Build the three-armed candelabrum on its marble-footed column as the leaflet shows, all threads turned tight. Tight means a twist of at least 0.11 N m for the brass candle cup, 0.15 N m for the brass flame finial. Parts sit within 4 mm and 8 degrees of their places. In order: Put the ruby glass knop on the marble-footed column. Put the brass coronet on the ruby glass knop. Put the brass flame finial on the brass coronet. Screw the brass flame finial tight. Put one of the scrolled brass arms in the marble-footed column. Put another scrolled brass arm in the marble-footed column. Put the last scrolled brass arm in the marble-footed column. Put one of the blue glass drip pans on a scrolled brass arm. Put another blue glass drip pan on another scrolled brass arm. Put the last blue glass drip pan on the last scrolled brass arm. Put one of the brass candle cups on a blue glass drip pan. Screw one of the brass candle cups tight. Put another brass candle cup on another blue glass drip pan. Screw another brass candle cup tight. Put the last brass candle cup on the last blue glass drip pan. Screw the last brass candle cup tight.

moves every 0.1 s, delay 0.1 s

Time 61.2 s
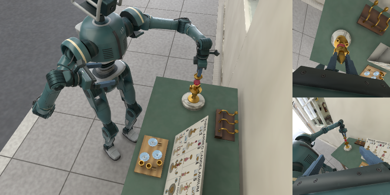C549 R455670434575536556557507418110e374712419 L572743512500600499488499401025e552706582

L499500500499555500500
L499500500500555500500
L499500500500555500500
L499500500500554500500
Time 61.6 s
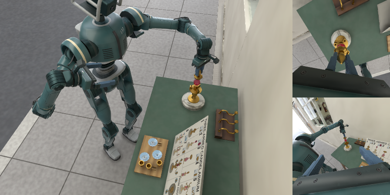C549 R455670434575536556557507418110e374712419 L572743512500600499413499451025e552705582

L499500500500554499500
L499500500499555499500
L499500499499555500500
L499500499500555500500
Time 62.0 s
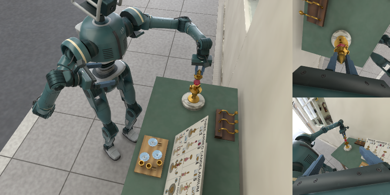C549 R455670433575536556557507418110e374712419 L572743512500600499405500531025e552704583

L499500499500555499500
L499500499500555499500
L499500499500555500500
L499500499500555500500
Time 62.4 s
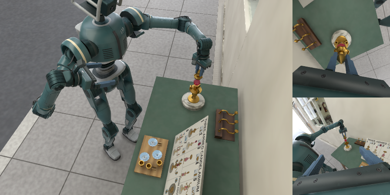C549 R455670433575536556557507418110e374712419 L573744512500600499450501587025e552704583

L499500499500555500500
L499500499499555500500
L499500499499555500500
L499500499500554500500
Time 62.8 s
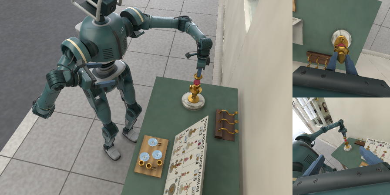C549 R455670433575536556557507418110e374712419 L573744512500600499540501591025e552703583

L499500499500548500500
L499500499500539500500
L499500499499522500500
L499500499499508500500
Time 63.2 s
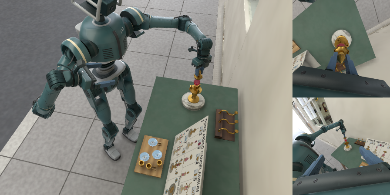C549 R455670434575536556557507418110e374712419 L572744511500600499588501548025e552702583

hold
L499500499500500500500
L499500499500497500511
L499500499500484500500
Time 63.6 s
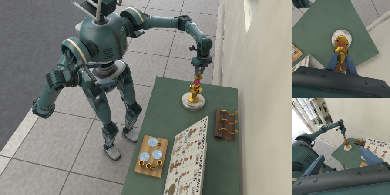C549 R455670434575536556557507418110e374712419 L572744511500600499589501546025e552702583

L500500500500468500500
L500500501500457500500
L500500501500450500500
L501500500500447501500
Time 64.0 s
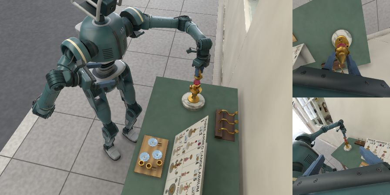C549 R455670433575536556557507418110e374712419 L572744511500600499563501578036e552703583

L501500500500447501500e500498501
L500500500500447501500
L500500501500447500500
L500500501500448500500
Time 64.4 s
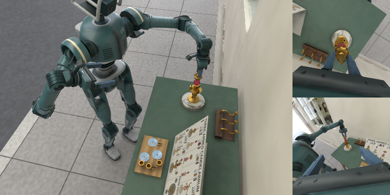C549 R455670433575536556557507418110e374712419 L572744511500600499477501597036e552703583

L500500500500448501500
L500500500500447501500
L499500500500447500500
L499500501501447500500
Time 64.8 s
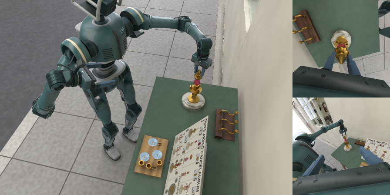C549 R455670433575536556557507418110e374712419 L572744512500600498420501560036e552704583

L500500501500447501500
L500500500500447501500
L500500500500447500500
L499501499500447500500
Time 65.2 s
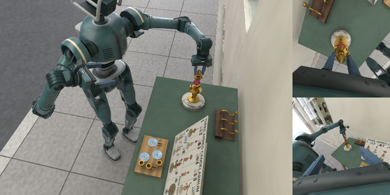C549 R455670433575536556557507418110e374712419 L572743512500600499401499483036e552705583

L499501499500447501500
L500500500500448501500
L500500500501448500500e500499500
L500500500501447500500
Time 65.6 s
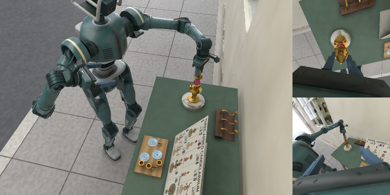C549 R455670433575536556557507418110e374712419 L572744512500600499452499412036e552706582

L500499499500447500500
L500500500500447501500
L500500500500448501500
L500500500500454500500
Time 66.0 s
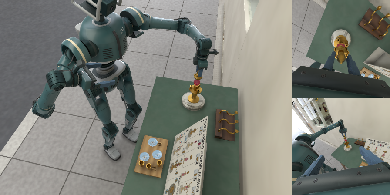C549 R455670433575536556557507418110e374712419 L572744511500600499530499405036e551707582

L500500500500465500478
L500500500500492500500
L500500500500521500500
L499500500500539500500
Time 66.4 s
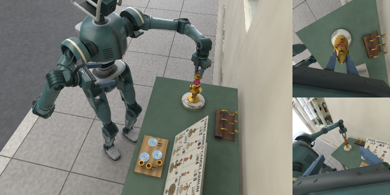C549 R455670433575536556557507418110e374712419 L572744511500600499558499418025e551707582

L499500500500546500500
L499500500500548500500
L500500500500548499500
L500500500500549499500
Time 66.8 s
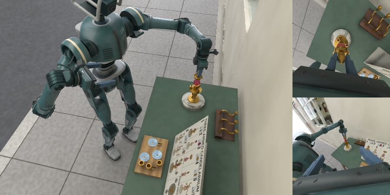C549 R455670434575536556557507418110e374712419 L572744512500600499493499400025e552706582

L500500500500549500500
L500500500500548500500
L500500500500548499500
L500500499499549499500
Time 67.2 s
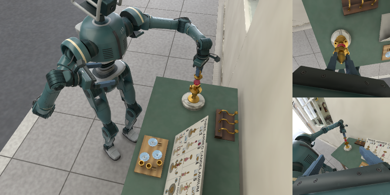C549 R455670434575536556557507418110e374712419 L572744512500600499434499425025e552706582

L500500499500549500500
L500500499500548500500
L500500499500548499500
L499500499499549499500
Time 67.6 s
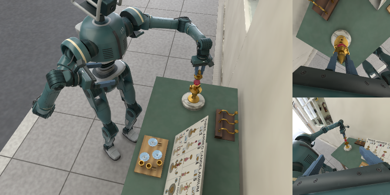C549 R455670434575536556557507418110e374712419 L572744512500600499400500498025e552705583

L499500499499549500500
L499500499500549500500
L499500499500547499500
L499500499500540500500
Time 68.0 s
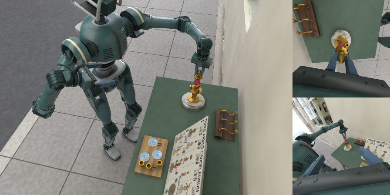C549 R455670434575536556557507418110e374712419 L573744512500600499425500566025e552704583

L499500499499533500500
L498500499499530500500
L498500499500530500500
L498500499500530500500
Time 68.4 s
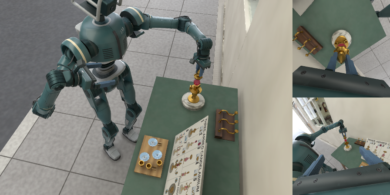C549 R455670434575536556557507418110e374712419 L573744512500600499466501594025e552703583

L498500499500528500500
L498500499500521500500
L499500499500514500500
L499500499500511500500
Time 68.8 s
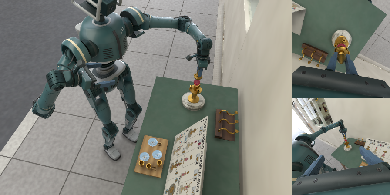C549 R455670434575536556557507418110e374712419 L573744512500600499499501600025e552703583

L500500499500510500500
L500500499500510500500
L500500499499510500500
L500500499499510500500
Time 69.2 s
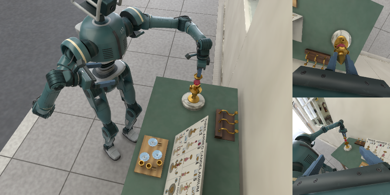C549 R455670434575536556557507418110e374712419 L572744512500600499516501599025e552703583

L500500500500498500500
hold
hold
hold
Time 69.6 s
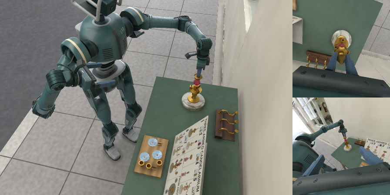C549 R455670434575536556557507418110e374712419 L572744512500600499517501598025e552703583

hold
L500500499501509500500
L500500499501519500500
L500500499500524500500
L500500499499524500500
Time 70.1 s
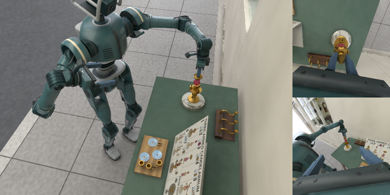C549 R455670434575536556557507418110e374712419 L572744512500600500530500595025e552703582

L500500499500515500500
L500500499500506500500
hold
hold
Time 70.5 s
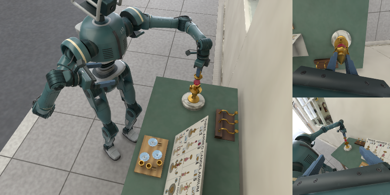C549 R455670434575536556557507418110e374712419 L572744512500600500550501587025e552703583

L500500499500500500518
hold
hold
hold
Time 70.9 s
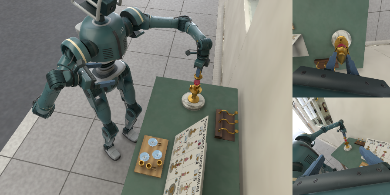C549 R455670433575536556557507418110e374712419 L572744511500600499550501586038e552703582

hold
hold
L500498500
L500486500
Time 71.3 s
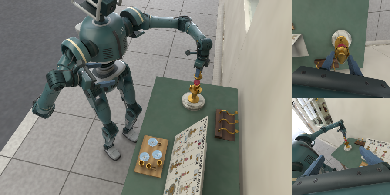C549 R455670433575536556557507418110e374712419 L572744511500600500550501586043e552703582

L499473500500499500500
L497468500500493501500
L495470500501486503500e501482497
L492480500501480505500e501483499
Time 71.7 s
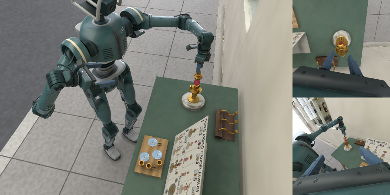C549 R455670433575536556557507418110e374712419 L571731511498600500541501591043e553697581

L489491500501475506500e501487502
Re499501500 L489497500501472506500e500492503
L489497499501472506500
L488498499500473507500
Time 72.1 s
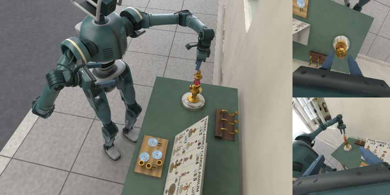C549 R455670434575536556557507418110e374712419 L567728511490599498506502600043e553693582

L489497498499473507500
L489497498499473506500
L489497498498473506500
L489497498497472506500
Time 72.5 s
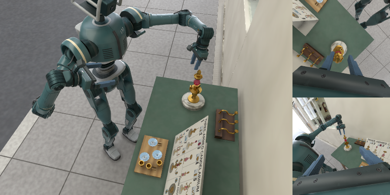C549 R455670433575536556557507418110e374712419 L562727510482598491465502594043e552694584

L490497498497472505500
L491496497496473505500
L491496497496473504500
L491496497495472503500
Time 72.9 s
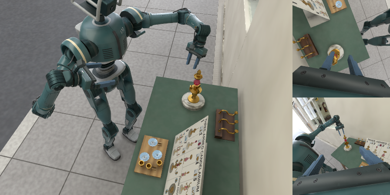C549 R455670433575536556557507418110e374712419 L557725509482595476426503567043e551695592

L492496497494472503500
L492497497493473502500
L493497497493473501500
L493496498493473501500
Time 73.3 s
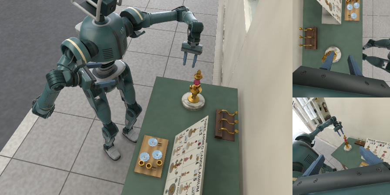C549 R455670434575536556557507418110e374712419 L554724508491592463407505536043e549696598

L493495498493473501500
L493495498493473500500
L494496498493472500500
L494496498493472501500
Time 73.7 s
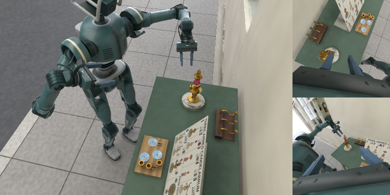C549 R455670434575536556557507418110e374712419 L550722507511587452401506488043e547695605

L493496499493473501500
L493496500493473501500
L494496500494474501500
L495497500495478500500e504496490
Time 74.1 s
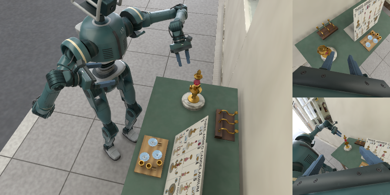C549 R455670434575536556557507418110e374712419 L548721507528583452411503454043e547695604

L496498500496483500500
L498499500497491500500
hold
hold
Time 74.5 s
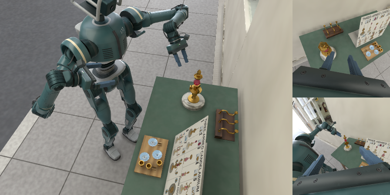C549 R455670434575536556557507418110e374712419 L546720507538580454423500437043e549694601

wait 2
B500499503
B499498507
B499497513
B499496518
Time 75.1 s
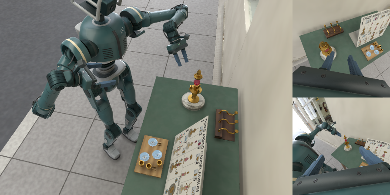C549 R455670434574536556558507419110e375712419 L546720508538580454423500436043e548694602

B499494523
B498493528
B498492534
B497490538
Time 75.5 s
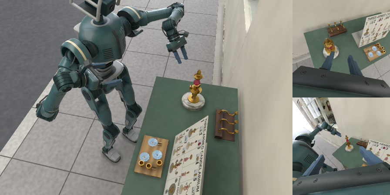C549 R461670434570536561564507423110e381712414 L547720514541580457428500431043e541694609

L500500500 B497489543
B497488547
B497487552
B497486556
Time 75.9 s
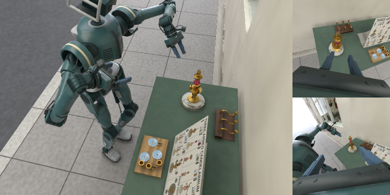C549 R472670437560536571574507434110e399712404 L544720529547580464439500421043e523694623

B497485560
B496484563
B496484566
B496483569
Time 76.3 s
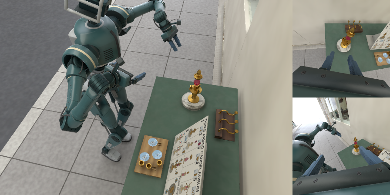C549 R484670442548536580584507447110e414712399 L540720545552580472453500412043e506694633

B496482573
B496481576
B496480578
L500500500500500501500 B496480579
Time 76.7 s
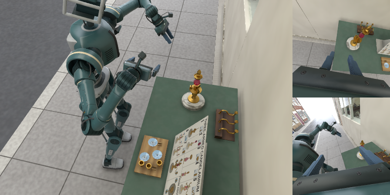C549 R498670453529536589594507467110e440712394 L530720565557580484473500404043e477694643

B495480581
B495479582
B496479584
B496479584
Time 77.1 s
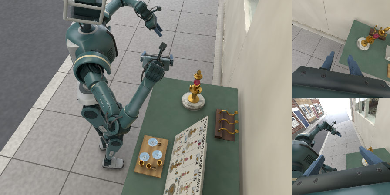C549 R511670469503536593600507494110e476712398 L511720586559581500501500400043e435694646

B495478585
B495478585
B496479584
B496479583
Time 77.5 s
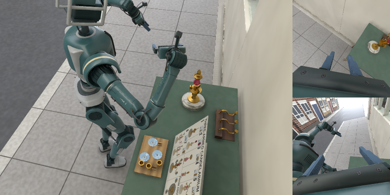C549 R519670485481536591598507517110e498712406 L492720599557581514524500403043e408694641

B496479583
B496480582
B496480580
B495480578
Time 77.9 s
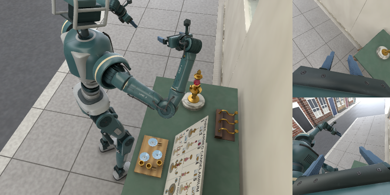C549 R523670505459536584591507542110e523712423 L468720608552581528548500412043e376694627

B495481576
B496482573
B496483570
B496483567
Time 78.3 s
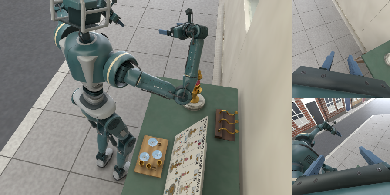C549 R522670525439536570577507564110e544712448 L442720610543581541569500428043e345694602

B497484564
B497485560
B497486556
B496487552
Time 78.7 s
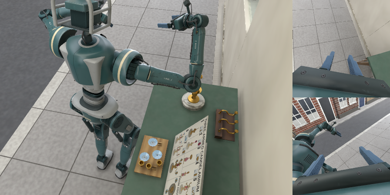C549 R519670538427536559565507576110e552712463 L425720608535581547581500441043e333694587

B497488548
B497489544
B498490539
B498491534
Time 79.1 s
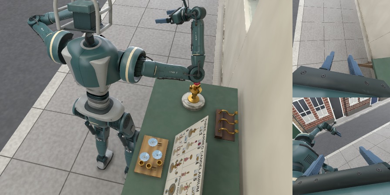C549 R513670549419536546551507586110e559712483 L409720603527581552589500455043e321694565

B498493529
B498494524
B499495519
B499497514
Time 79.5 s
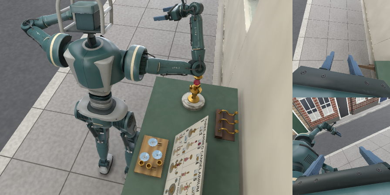C549 R510670554416536539545507589110e561712490 L402720600523581554592500462043e318694557

B499498508
hold
hold
hold
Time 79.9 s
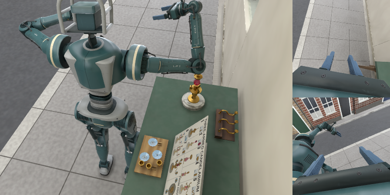C549 R509670556414536537542507590110e561712493 L400720599521581555594500465043e317694554

hold
hold
hold
R512510495499499498460
R526520490498499495460
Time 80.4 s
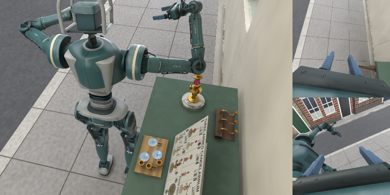C549 R509670556414536537542507590110e561712493 L400720599521581555593500464043e317694554

R536527486498498493460
R540531484497497491460
R542533484497498491460e503494469
R543534484497498491460e504484462
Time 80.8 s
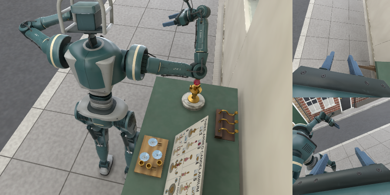C549 R523681551418546533540506591080e562714484 L400720599521581555593500464043e317694554

R543534483496497490463e503480467
R543533484497497491500e501483475
R543533485497498491500e500487481
R543533484497498490500e500488486
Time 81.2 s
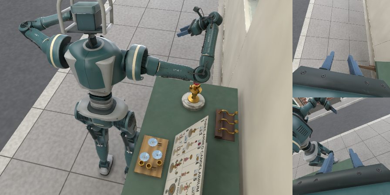C549 R545698543424559528538504593039e563706468 L400720599521581555593500464043e317694554

R544533484497497490500e500488490
R544533484496497491500e500487493
R544534484496498491500e500492497
R543535483497498490500e501494500
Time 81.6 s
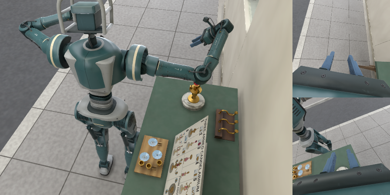C549 R565713536432570522534504594034e563702465 L400720599521581555593500464043e317694554

R541536481497498490500e500497499
R539537478497498490500e500501499
R536538476497498490500e498505496
R533539474497498490500e498505494
